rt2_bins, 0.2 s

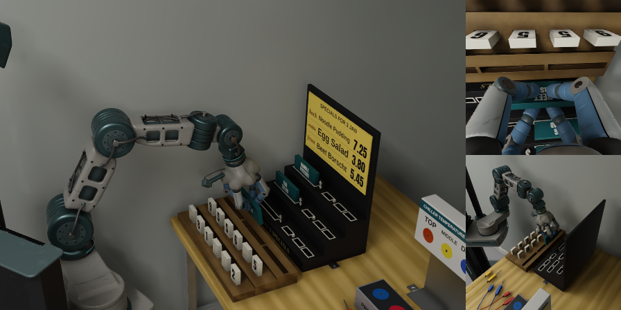R 531 -166 108, 31 -13 -94, 94 16 28, 21, tips 0 -21 156, 20 0 156, 0 19 155, -19 0 155. Base. Camera -805 -851 1101, 76 42 -49, 49 -87 0

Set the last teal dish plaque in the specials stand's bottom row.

0 160 129 125 130 131 128 245 128 128 128 128 128 128 128 128 128 128 128 128 128 128 128
